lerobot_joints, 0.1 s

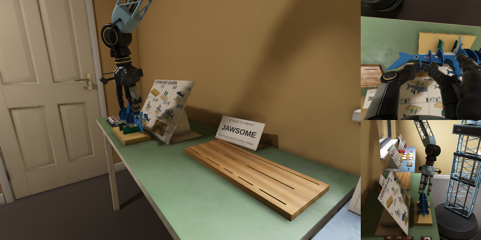R joints 47 78 44 119 61 -47 -138, 606 -77 162, 18 -8 -98, 74 66 9, 0, tips 0 -12 175, 30 95 176, 0 8 177, -30 97 176. Torso joints 818. Camera -100 -380 298, 96 15 -25, 15 -99 -2
{"j1.pos": 47.2, "j2.pos": 78.3, "j3.pos": 44.2, "j4.pos": 118.8, "j5.pos": 60.9, "j6.pos": -46.7, "j7.pos": -138.0, "grip.pos": 0, "thumb_x.pos": 0.0, "thumb_y.pos": -11.6, "thumb_z.pos": 174.7, "index_x.pos": 30.3, "index_y.pos": 94.7, "index_z.pos": 175.7, "middle_x.pos": 0.0, "middle_y.pos": 8.0, "middle_z.pos": 177.4, "ring_x.pos": -30.3, "ring_y.pos": 97.2, "ring_z.pos": 175.7, "t1.pos": 817.8}

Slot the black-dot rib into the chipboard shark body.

{"j1.pos": 46.9, "j2.pos": 79.0, "j3.pos": 43.7, "j4.pos": 118.3, "j5.pos": 60.1, "j6.pos": -46.6, "j7.pos": -137.6, "grip.pos": 0, "thumb_x.pos": 0.0, "thumb_y.pos": 7.3, "thumb_z.pos": 165.7, "index_x.pos": 30.3, "index_y.pos": 94.3, "index_z.pos": 175.9, "middle_x.pos": 0.0, "middle_y.pos": -22.6, "middle_z.pos": 159.8, "ring_x.pos": -30.3, "ring_y.pos": 96.8, "ring_z.pos": 175.9, "t1.pos": 817.8}
